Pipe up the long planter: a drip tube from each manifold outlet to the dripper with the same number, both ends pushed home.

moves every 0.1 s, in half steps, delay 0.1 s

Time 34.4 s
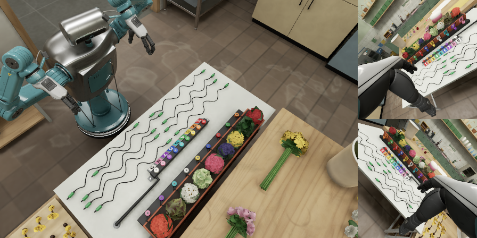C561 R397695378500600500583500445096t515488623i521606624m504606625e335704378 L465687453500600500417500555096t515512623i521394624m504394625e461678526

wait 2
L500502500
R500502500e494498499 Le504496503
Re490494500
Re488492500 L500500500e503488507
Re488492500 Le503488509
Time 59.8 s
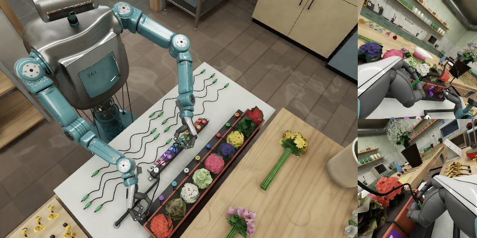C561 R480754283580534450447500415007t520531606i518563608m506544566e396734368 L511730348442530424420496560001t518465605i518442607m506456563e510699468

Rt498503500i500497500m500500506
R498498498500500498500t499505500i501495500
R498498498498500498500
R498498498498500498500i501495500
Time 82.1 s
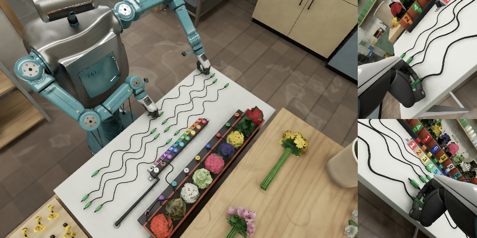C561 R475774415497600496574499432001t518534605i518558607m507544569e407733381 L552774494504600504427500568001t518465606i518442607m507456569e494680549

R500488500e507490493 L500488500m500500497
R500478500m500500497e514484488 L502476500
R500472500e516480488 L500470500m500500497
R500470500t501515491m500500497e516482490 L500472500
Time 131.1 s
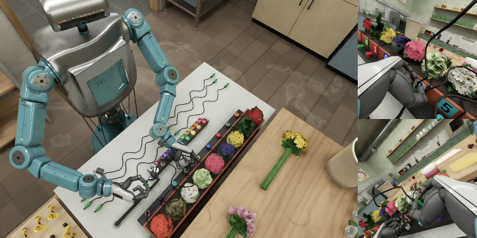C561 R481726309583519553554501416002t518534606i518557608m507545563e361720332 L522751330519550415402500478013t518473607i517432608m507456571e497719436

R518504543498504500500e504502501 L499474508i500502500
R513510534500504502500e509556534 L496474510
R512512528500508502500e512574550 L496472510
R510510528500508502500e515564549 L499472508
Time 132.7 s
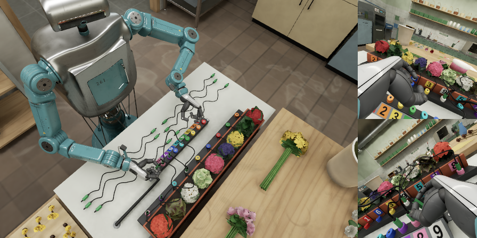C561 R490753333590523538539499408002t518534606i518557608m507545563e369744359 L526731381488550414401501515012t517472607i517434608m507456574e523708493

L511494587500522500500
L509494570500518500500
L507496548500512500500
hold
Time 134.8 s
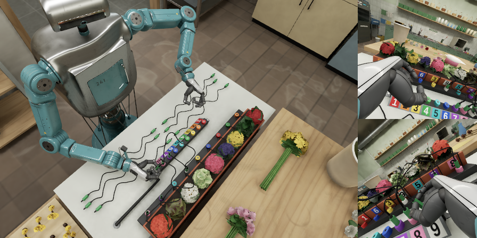C561 R490756333590523538539498408002t518534606i518557608m507545563e369745359 L527730400474549417405500530012t517472607i517434608m507456574e519695518

R481516491
R481522491502502502500
R483524493
L500500498
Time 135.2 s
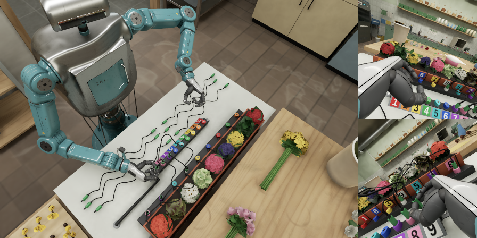C561 R488757332590521537539497408002t518534607i518557608m507545563e367744359 L527729400474549417405500530012t517472607i517434608m507456574e519695518

hold
hold
hold
hold
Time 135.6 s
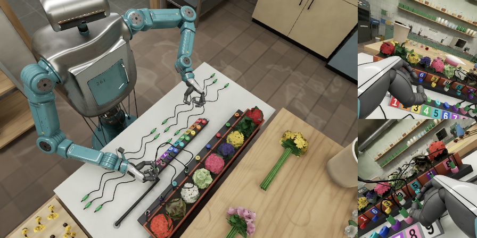C561 R488757332590521537538498408002t518534607i518557608m507545563e367744359 L527730400474549417405500530012t517472607i517434608m507456574e519695518

hold
hold
hold
hold
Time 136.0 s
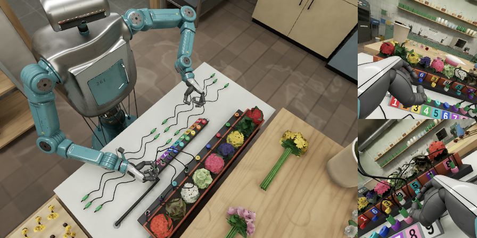C561 R488757332590521537538498408002t518534607i518557608m507545563e367744359 L527729400474549417405500530012t517472607i517434608m507456574e519695518

hold
hold
Rt498515492i503485489
R496512499500500502500t499507496i502492495
R498506500500502500500t500499500i499500500
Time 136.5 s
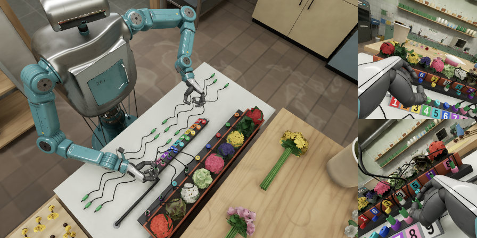C561 R488757332590521537538498408002t518533607i519557608m507545563e367744359 L527729400474549417405500530012t517472607i517434608m507456574e519695518

R500504498i499501500
R500502498t500498500i499502500
R502492500502498502500t500498500i500503500
R504484503t500496500i500504500
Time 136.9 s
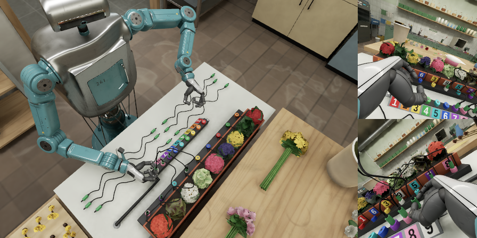C561 R487758331591521536537498407004t519532607i518558608m507545563e367745360 L527729399474549417405500530012t517472607i517434608m507456574e519695518

R504480503502500502500i499505500m500499503
R502482502502500502500t499499500m500499506
R502488502
Rt499502500m500500506
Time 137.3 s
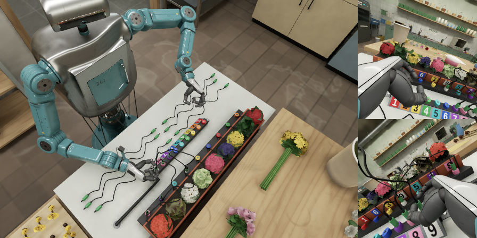C561 R488754332590522537538500408010t519529607i518563608m507544565e367745359 L527729400474549417405500530012t517472607i517434608m507456574e519695518

Rm500500506
Rt500501499
Rt500503500i501497500m500500503
R500500498t500505500i501495500
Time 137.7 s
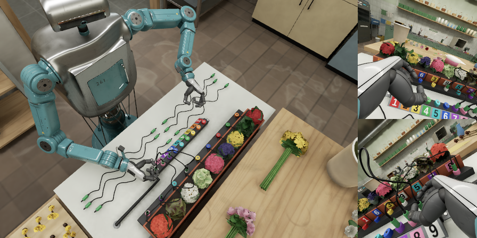C561 R488754332590522537538500408008t518530607i518564608m507543573e367745359 L527729400474549417405500530012t517472607i517434608m507456574e519695518

R499500496502498500500t500504500i501495500
Ri500495500
Rt500502500i500495500
Ri501495500
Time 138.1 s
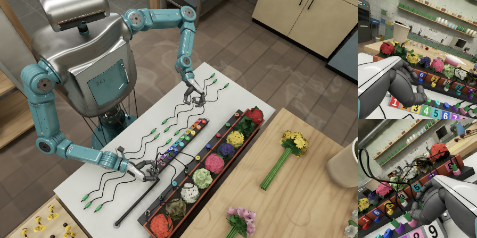C561 R488754332590522538539500408001t518534607i519559608m507543574e367744358 L527729400474549417405500530012t517472607i517434608m507456574e519695518

R500502502t500502500i501495500
R502508502t500503499i501495499
R502512502t500504497i500495497
R500520502t501514491i502486490m500500498
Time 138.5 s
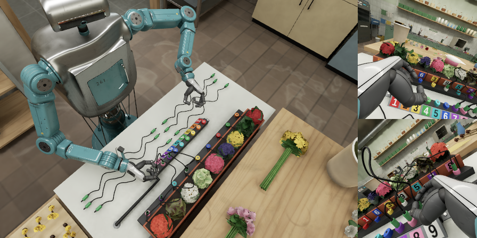C561 R488754332590522538539500408000t518536607i519554609m507543574e367744358 L527729400474549417405500530012t517472607i517434608m507456574e519695518

R498528502500500502500t503523484i505479483m500500497
R496534501t503525483i506477481m500500497
R496538501m500500497
R495540503t502523484m500500497
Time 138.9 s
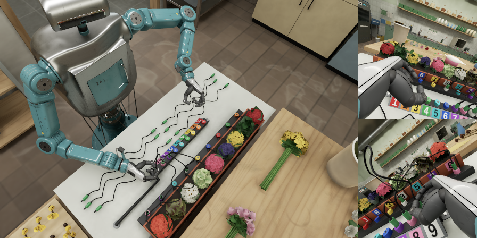C561 R488755332590521538539499408000t520538605i519553607m507544571e367744358 L527729400474549417405500530012t517472607i517434608m507456574e519695518

R493542505m500500497
Rm500500497
hold
R495542503m500500497
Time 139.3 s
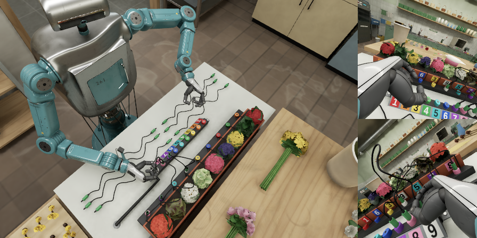C561 R488755332590520538539498408000t520539605i519553607m507544568e367744358 L527729400474549417405500530012t517472607i517434608m507456574e519695518

hold
Rm500500497
hold
hold
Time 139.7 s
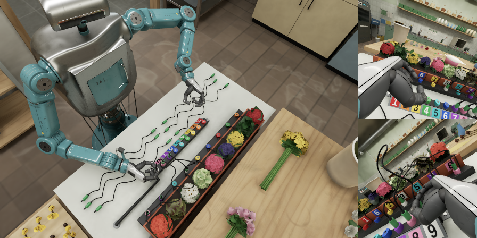C561 R488755332590520538539498408000t520539605i519553607m507544565e367744358 L527729400474549417405500530012t517472607i517434608m507456574e519695518

Rm500501499
hold
hold
R495546507
R495550509
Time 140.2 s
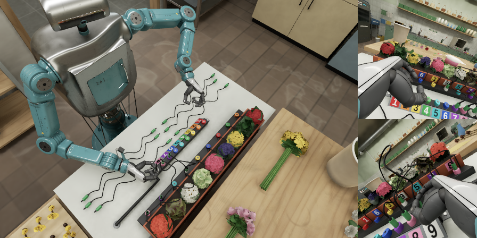C561 R488755332590520538539498408000t520539605i519553607m507545563e367744358 L527729400474549417405500530012t517472607i517434608m507456574e519695518

hold
R493544505
hold
hold
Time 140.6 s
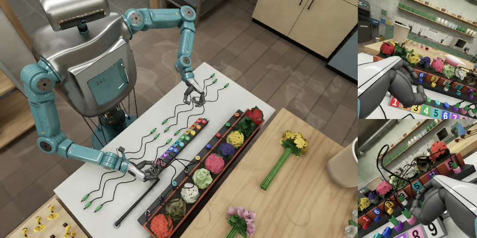C561 R488756332590520538539498408000t520539605i519553608m507545563e368744358 L527729400474549417405500530012t517472607i517434608m507456574e519695518

hold
hold
hold
hold
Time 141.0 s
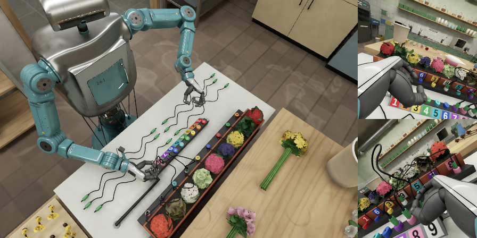C561 R488756332590520538539497408000t520539605i519553608m507545563e368744359 L527729400474549417405500530012t517472607i517434608m507456574e519695518

hold
hold
hold
hold
R496528501
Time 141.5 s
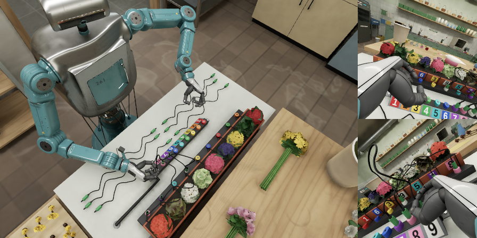C561 R489756332590520538539497408000t520539605i519553608m507545563e368744359 L527729400474549417405500530012t517472607i517434608m507456574e519695518

R498512502
R500502500
R500494500
R500492500
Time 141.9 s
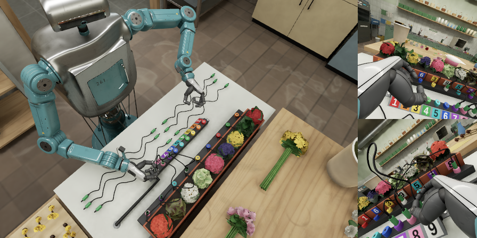C561 R488756332590523538539500408000t519539605i519553608m507545563e367745359 L527729400474549417405500530012t517472607i517434608m507456574e519695518

hold
hold
hold
hold
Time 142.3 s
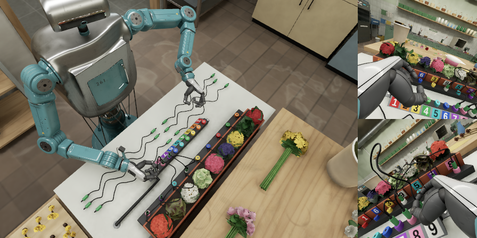C561 R488755332590523538539501408000t518539605i519553608m507545563e367745359 L527729399474549417405500530012t517472607i517434608m507456574e519695518

R502492500
R502490500
hold
hold
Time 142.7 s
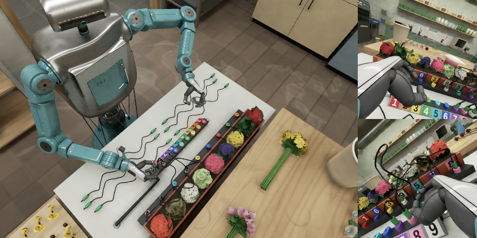C561 R489755332590523538539501408000t518539605i519553608m507545563e367745359 L527729399474549417405500530012t517472607i517434608m507456574e519695518

Rt503524483i506476481
hold
hold
Rt504524483
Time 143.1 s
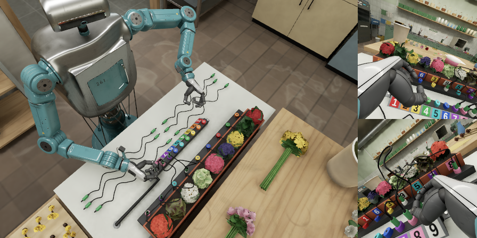C561 R489754332590522538539500408000t517540605i520549607m507545563e367744359 L527729399474549417405500530012t517472607i517434608m507456574e519695518

Rt504522485i505481484
Rt503519487i504483486
Rt503517489i504484488m500500501
Rt502515491i503487490m500500502
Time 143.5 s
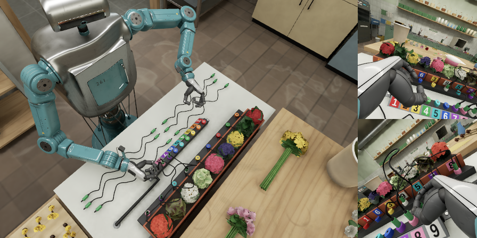C561 R489754332590522538539500408000t517540606i519549607m507545563e367744359 L527729399474549417405500530012t517472607i517434608m507456574e519695518

Rt502513493i502488492 L502500502502500500500
Rt502509495i502493495m500499503 L509504520507502497500
R502500500502500502500t501499500i500505499m500499505 L520508544513504492500
Rt500491500i498515500m500498506 L532514568522508489500
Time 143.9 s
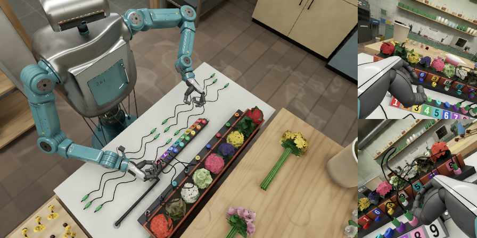C561 R489754332590522538539500408000t517539606i519549607m507544565e367744359 L528730401474551418405500530012t517472607i517434608m507456574e518693519

Rt500490500i498515500m500500503 L540516583528510486500
R494488499t500489501i498513501m500500502 L545516590529510484500
R486470496t500495500i499505500m499501504 L543518592531510485500
R477444490i500501500 L543520592531510485500
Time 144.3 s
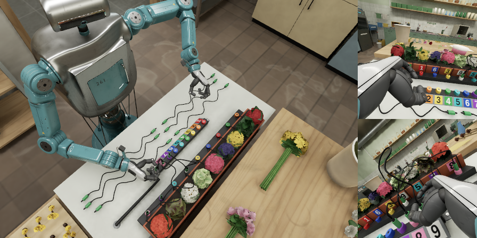C561 R489752332590522538539501408010t517529607i517565607m507543570e367744359 L536734418475568431407504536012t517472607i517434608m507456574e513683529

R471424491500498502500t500501499i500499500e473482476 L543518590531510485500
R474422514493496509500t500501500e475482476 L543520592531510483500
R477436543485494518500 L543520592531512483500
R486460563482492526500 L543520592531512485500
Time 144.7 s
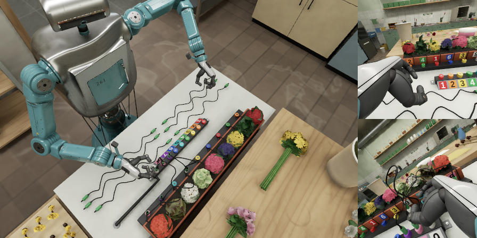C561 R483738332588526539540500408012t517528606i517566608m506544574e362742355 L545738438480584449410505544012t517472607i517434608m507456574e506676537

R495480572480490527500 L543520592533510485500
R501492573479490529500 L543520590533510483500e479488517
R503500571479490529500 L541522589531510483500
R508502568479488529500 L543522590531510485500
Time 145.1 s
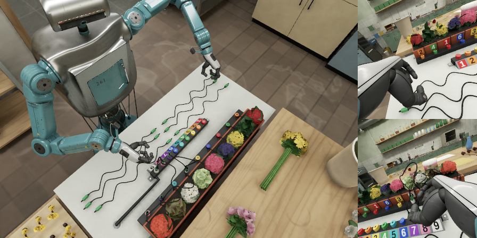C561 R481733347579548539546496411011t517528607i517566608m506544574e365742354 L555743459488595471415505552012t517472607i517434608m507456574e502672541

R510506566477488529500 L541524589531510485500
R512510565477490529500 L538530583528510486500
R516512565479490529500 L533540574526508488500
R519514562479490531500 L528554557520506489500
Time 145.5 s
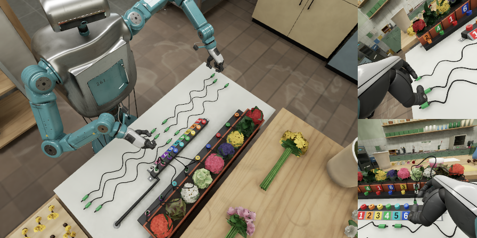C561 R482735361564569534554492416011t517528607i517566608m506544574e376742353 L564748478497600493419502559012t517472607i517434608m507456574e500670542

R519516560479490531500e576486504 L521564538513504492500
R519518560479488529500 L511562522509502495500
R519518560479488529500 L504552511
R521520560479490529500 L499532504
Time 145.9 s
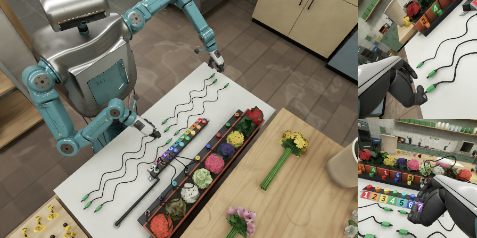C561 R486739374544586526562492422011t517528607i517566608m506544574e392740355 L569761488503600504421500561012t517472607i517434608m507456574e503673540

R521520560479490529500
R521520560479490529500 L500500498500502500500
R521522560477490529500
R521532560479490529500e571466527
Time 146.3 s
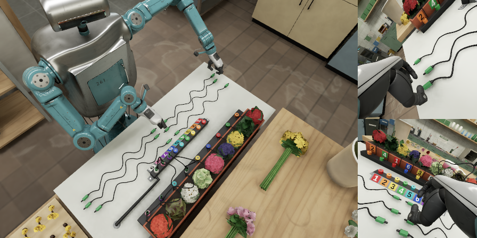C561 R489744386523596514569495428011t517528607i517566608m506544574e409736362 L569765488503600504421500562012t517472607i517434608m507456574e504675539

R519544560479490529500e566456516
R517556549482492524500e553460512
R512564538487494518500e537470510
R507564523494496511500e520480501
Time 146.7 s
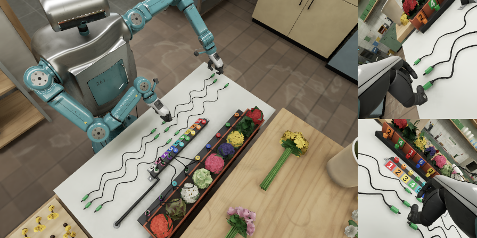C561 R493753398502600499574498433011t517528607i517566608m506544574e422728367 L569765488503600504422500562012t517472607i517434608m507456574e504675539

R504554511497498506500e509488495
R502532502e501494494
hold
R500502500
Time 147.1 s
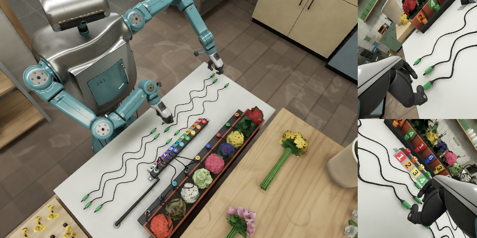C561 R494764401496600495575500434011t517528607i517566608m506544574e426725367 L569765488503600504422500562012t517472607i517434608m507456574e504675539

R500500500
hold
hold
R500502500
R500504500
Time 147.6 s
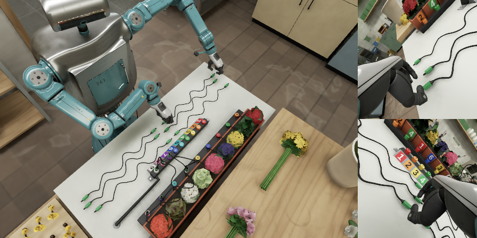C561 R494764401496600496575500434011t517528607i517566608m506544574e425725367 L569765488503600504422500562012t517472607i517434608m507456574e504675539

hold
hold
hold
R496514501e501496492 L498508500497500495500
R493528503e500494488 L496516497493502491500
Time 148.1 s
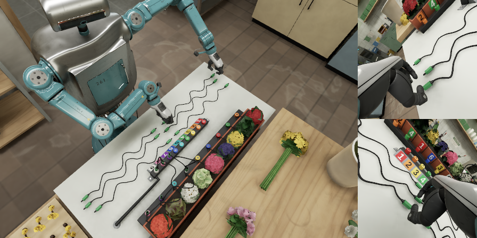C561 R494765401496600496575500434011t517528607i517566608m506544574e425725367 L569765488503600504422500562012t517472607i517434608m507456574e504675539

R496532501e497500491 L492524497492504489500
R496532501e492508499 L489528494490506488500
R496530501502498500500e492510501 L488526496491506493500
R500522502 L492520501
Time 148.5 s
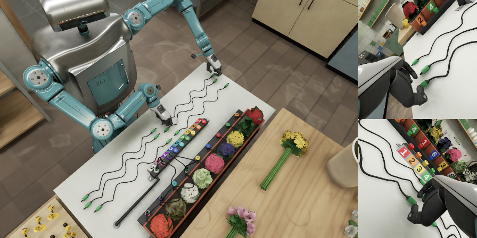C561 R492771401496600496575500434011t517528607i517566608m506544574e425725366 L567770487511599498423510564012t517472607i517434608m507456574e503677540

R500514500 L495516505504500503500
L497512506509500507500
L497510504510500512500
L498510500510500512500
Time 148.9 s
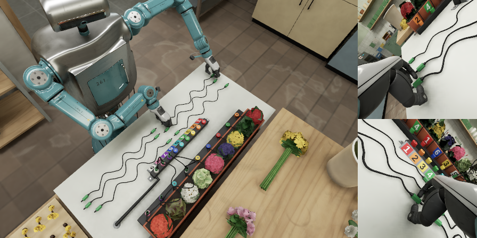C561 R492774401496600497576501435011t517528607i517566608m506544574e424726366 L566773488510600499424508565012t517472607i517434608m507456574e504678539

L498506498507500509500
hold
L500500502
hold
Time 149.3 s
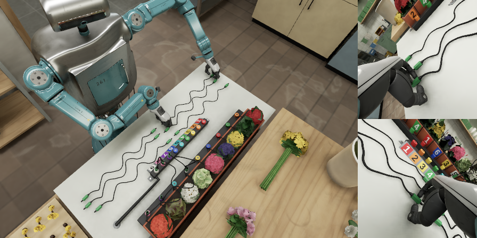C561 R492774401496600497576501435011t517528607i517566608m506544574e424726366 L566774488503600504424500565012t517472607i517434608m507456574e506678537

hold
L500500500
Rt500503500i500496500 Lt500497500i500504500
Rt500504500i500495500 Lt500496500i501505500
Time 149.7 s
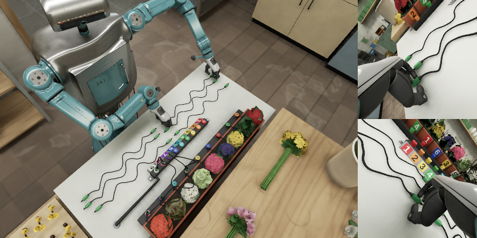C561 R492774401496600497576501435011t517528607i517566608m506544574e424726366 L566774488503600504424500565012t517472607i517434608m507456574e506678537

Lt500496500i501505500
Rt500503500i500495500 Lt500497500i501505500
Ri500495500 Lt500498500i500505500
Rt500502500i500495500 Lt500498500i500505500
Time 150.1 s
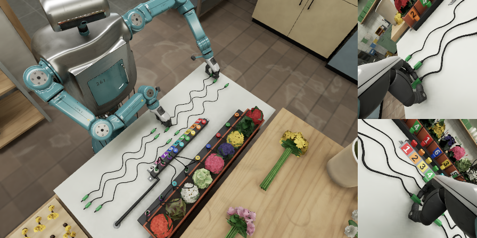C561 R492774401496600497576501435005t517532607i518562608m506544574e424726366 L566774488503600504424500565005t518468607i518439608m507456574e506678537

Rt500498499i500499499 Lt500498498i500504498
Rt501505496i501493496m500500499 Lt501492495i502509494m500500497
Rt502512493i503488492m500500497 Lt502485491i503514490
Rt502516492i503486491 Lm500500497
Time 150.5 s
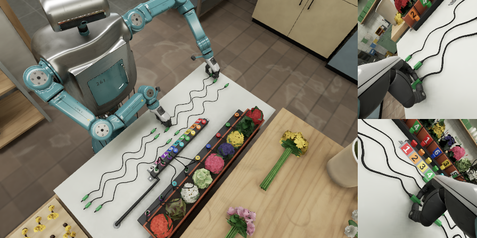C561 R492774401496600497576501435004t517532606i518559608m506544574e424726366 L566774488503600504424500565003t517467606i518442607m507456573e506678537

Ri502487492m500500497 Lt502484492i503515492m500500497
Rt502515492i502485492m501500497 Lm500500497
R502496500m501500497 L500498500m500500497
R502486500m500500497 L502490500i503515491m500500497
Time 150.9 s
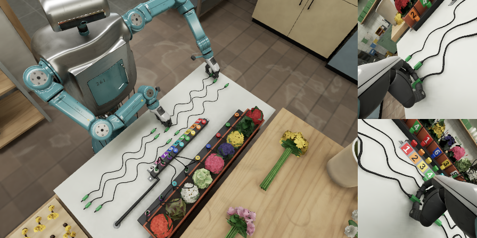C561 R492774401496600497576501435001t518535605i521558607m506544570e424726366 L565774488503600504424500565001t518466606i518443608m507456569e506678538

R500478500t502515492m500500497 L502480500
R500474500 L500472500i503515490m500500497
R500472500i503485490m500500497 L498470500
R500472500e511482494 L500472500m500500497
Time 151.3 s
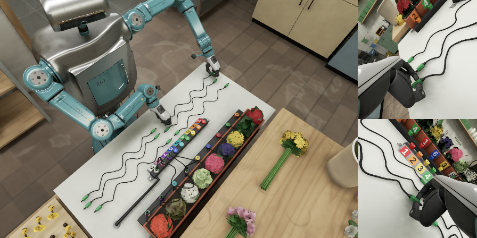C561 R492770401496600497576501435001t518535606i518558608m507544566e425725365 L566770488503600504424500565001t518466606i519443608m507456566e505676539

R500476500e511480492 L500478500
R500486500m500501498e507488495 L500486500
hold
hold
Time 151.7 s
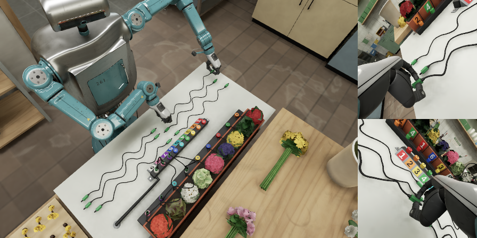C561 R492766401496600497576501435001t518535606i520558608m506544564e426722364 L566766488503600504424500565001t518466606i519443608m507456563e503673540

R499482492503502496500e501486482 L500486490496498499500
R499460482507502491500e500472462 L498466475492494501500
R497436465514502488500e487470443 L496442459488490502500
R495420455519502483500e472478435 L494426446483488503500
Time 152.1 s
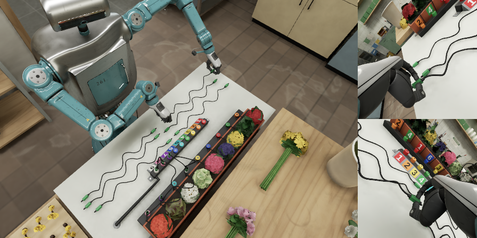C561 R492762400500600499576500434001t518535606i520558608m506545563e427720360 L565762485503600501423502563001t518466606i519443608m507456563e503672540

R494420444523502479500 L494422436477486503500
R494432436528502476500 L493426428473482502500
R494446432528502474500 L492436420471480504500
R494460434528504474500e419516451 L489448413471480506500
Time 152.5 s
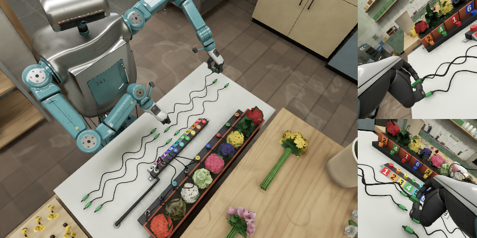C561 R492745389515598516575500433001t518535606i520558608m506545563e417716346 L564746472502599486416509554001t518466606i519443608m507456563e500670542

R494472434528504474500 L490464409469478505500
R494482434528502474500 L490476407467478503500
R494490434528502474500 L490484407467478503500
R494494434528504474500 L490490409469478505500
